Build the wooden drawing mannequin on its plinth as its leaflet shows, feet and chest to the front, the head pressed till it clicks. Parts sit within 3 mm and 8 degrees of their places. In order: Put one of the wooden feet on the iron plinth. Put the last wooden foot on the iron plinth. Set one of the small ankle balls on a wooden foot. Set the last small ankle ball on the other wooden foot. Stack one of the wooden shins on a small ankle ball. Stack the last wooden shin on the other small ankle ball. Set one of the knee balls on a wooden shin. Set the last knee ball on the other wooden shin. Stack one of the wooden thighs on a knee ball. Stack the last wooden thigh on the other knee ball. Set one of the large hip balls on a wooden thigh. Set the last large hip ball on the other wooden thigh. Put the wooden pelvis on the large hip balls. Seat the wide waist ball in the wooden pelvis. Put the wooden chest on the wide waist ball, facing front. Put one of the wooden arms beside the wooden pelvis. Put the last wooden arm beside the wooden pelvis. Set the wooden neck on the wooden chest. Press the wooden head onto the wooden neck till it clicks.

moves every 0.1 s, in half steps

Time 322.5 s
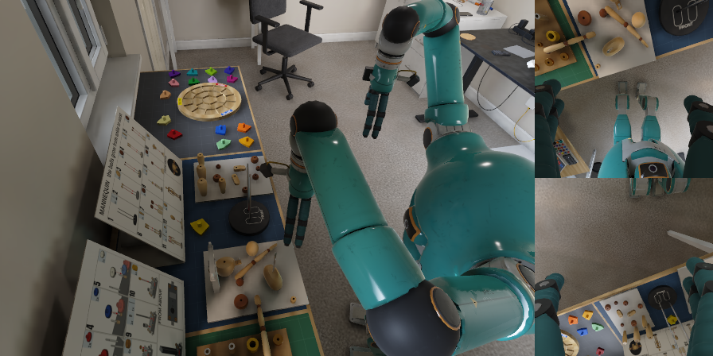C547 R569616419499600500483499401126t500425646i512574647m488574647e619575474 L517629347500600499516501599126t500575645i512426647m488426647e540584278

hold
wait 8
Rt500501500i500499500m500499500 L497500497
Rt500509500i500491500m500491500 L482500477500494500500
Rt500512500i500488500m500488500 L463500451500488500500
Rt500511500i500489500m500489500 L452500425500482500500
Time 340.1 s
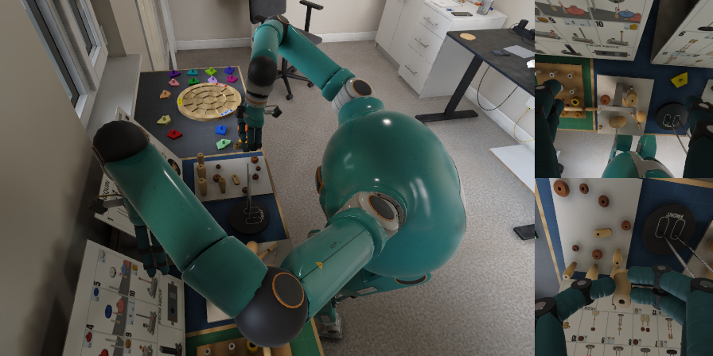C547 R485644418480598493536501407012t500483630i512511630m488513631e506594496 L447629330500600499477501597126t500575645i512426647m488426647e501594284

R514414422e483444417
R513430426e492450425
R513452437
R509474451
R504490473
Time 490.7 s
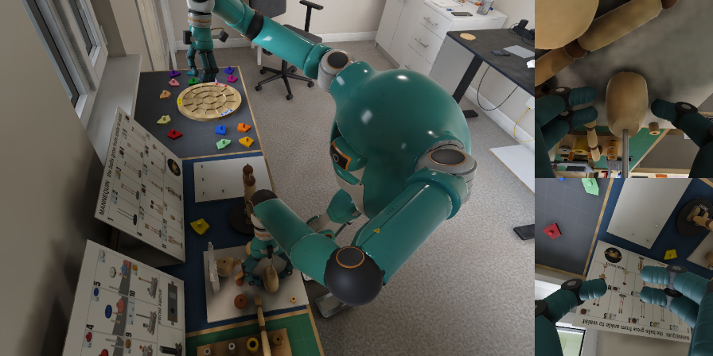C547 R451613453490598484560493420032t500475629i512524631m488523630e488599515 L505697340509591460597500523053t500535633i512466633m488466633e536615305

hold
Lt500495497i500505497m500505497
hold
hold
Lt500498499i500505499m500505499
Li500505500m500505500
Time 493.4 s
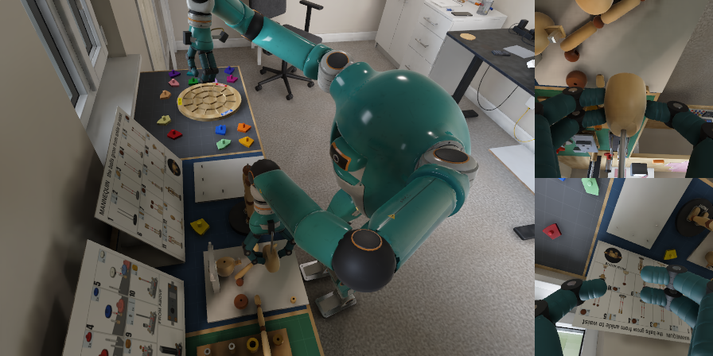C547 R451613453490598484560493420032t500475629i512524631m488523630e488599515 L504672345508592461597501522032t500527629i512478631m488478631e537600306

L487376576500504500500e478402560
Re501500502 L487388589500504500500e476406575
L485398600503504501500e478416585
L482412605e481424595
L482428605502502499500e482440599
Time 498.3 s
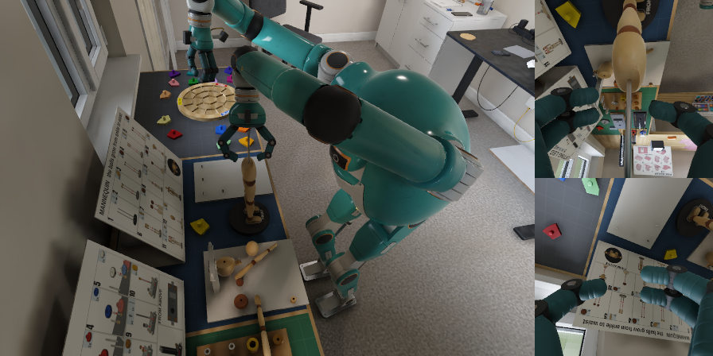C547 R451613453490598484560493420032t500475629i512524631m488523630e488599515 L488630388498589455600503501048t500533630i512469631m488468631e526570352

L503428406504558499500
L505458393503562497500
L505492393501564497500e557502374
L505520399501564497500e561516379
L505540408503564495500
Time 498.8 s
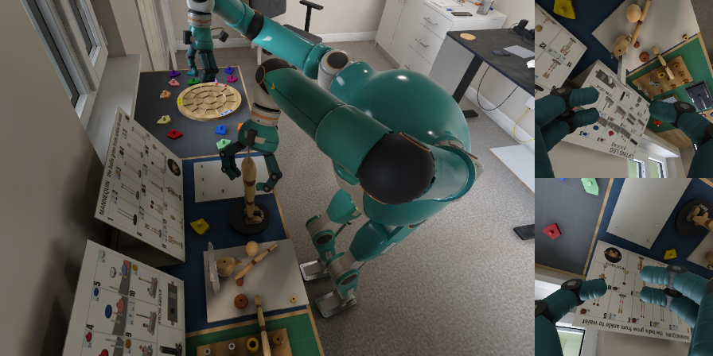C547 R451613453490598484560493420032t500475629i512524631m488523630e488599515 L489625360475591466583502444048t500533630i512468631m488468631e541567319

L504552417503566495500
L503562425501566496500
L503568432501564497500
L503574438501564497500e570550431
L502578442501564496500e566544445
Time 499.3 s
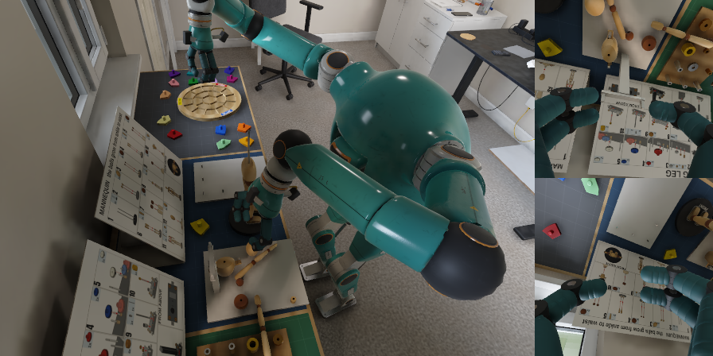C547 R451613453490598484560493420032t500475629i512524631m488523630e488599515 L489644341462592487534501406048t500533630i512468631m488468631e559582294

L501586445501566496500
L498590448501566497500
L497598453501566497500
L499604458499564496500
L496610463499560498500
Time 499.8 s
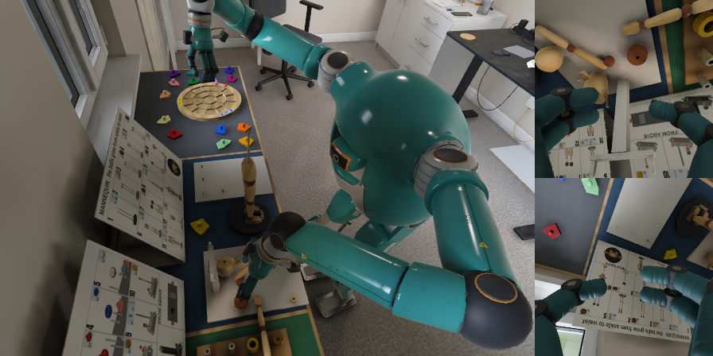C547 R451613453490598484560493420032t500475629i512524631m488523630e488599515 L489671328464593510474500403048t500533630i512468631m488468631e571596285

L494612470499556498500e490544495
L494596483499540498500
L493572492500520500500
L497540499500508500500
L500512500
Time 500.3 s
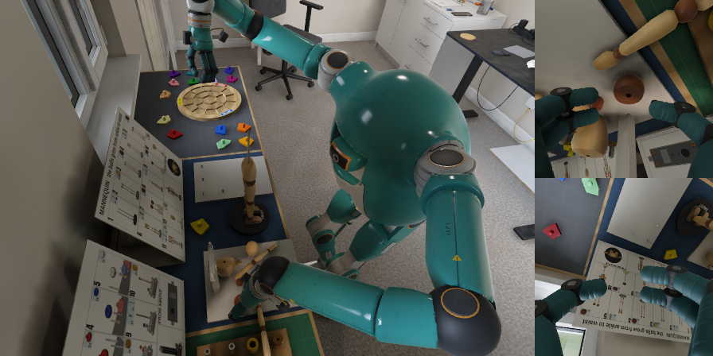C547 R451613453490598484560493420032t500475629i512524631m488523630e488599515 L487691325469593518450501413048t500533630i512468631m488468631e567606285

hold
hold
L496508499
L492516496
L493524498
L494526502
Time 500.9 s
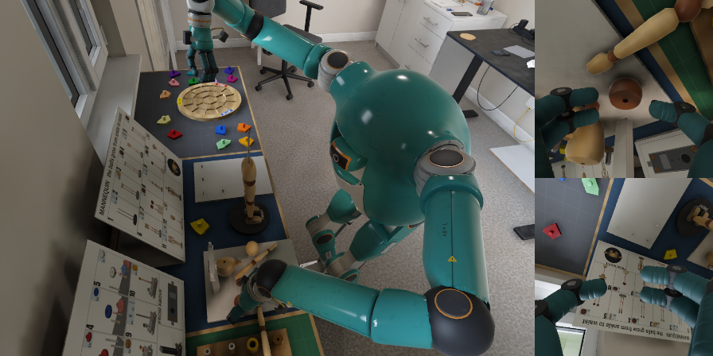C547 R451613453490598484560493420032t500475629i512524631m488523630e488599515 L486694324469593518451500413048t500533630i512468631m488468631e566608285

L496520501
L500510500
L500506500
L500506500
hold
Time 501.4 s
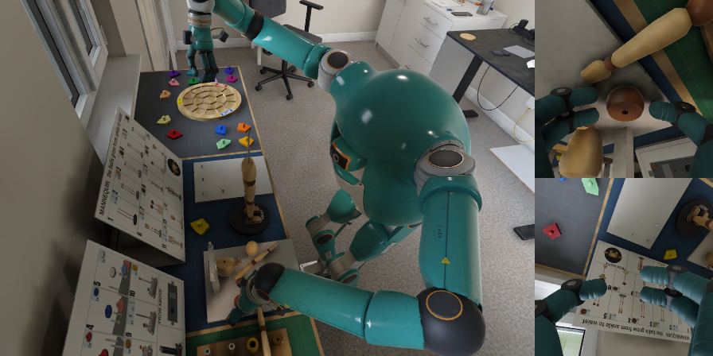C547 R451613453490598484560493420032t500475629i512524631m488523630e488599515 L486697324469593518451500413048t500533630i512468631m488468631e565609285

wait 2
Lt500496500i500504500m500505500
hold
Li500505500m500505500
Lt500494500i500505500m500505500
Li500505500m500505500
